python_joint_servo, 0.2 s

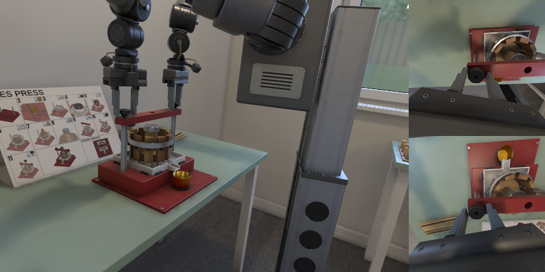R joints 118 7 -119 128 -54 8 -147, 384 -84 1009, 0 0 -100, 12 99 0, 42. L joints 107 20 -108 118 -72 9 153, 451 140 1008, 0 0 -100, -54 -84 0, 42. Torso joints 775. Base. Camera 47 845 1174, 22 -94 -27, -96 -25 9
right.servo_j([2.058, 0.125, -2.072, 2.226, -0.945, 0.144, -2.567])
right.gripper.move(0.042)
left.servo_j([1.873, 0.354, -1.890, 2.052, -1.257, 0.157, 2.673])
left.gripper.move(0.042)
torso.move(0.775)
base.move(0.000, 0.000, 0.000)

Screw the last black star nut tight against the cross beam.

right.servo_j([2.057, 0.124, -2.072, 2.224, -0.945, 0.145, -2.568])
right.gripper.move(0.002)
left.servo_j([1.873, 0.355, -1.890, 2.051, -1.256, 0.157, 2.671])
left.gripper.move(0.002)
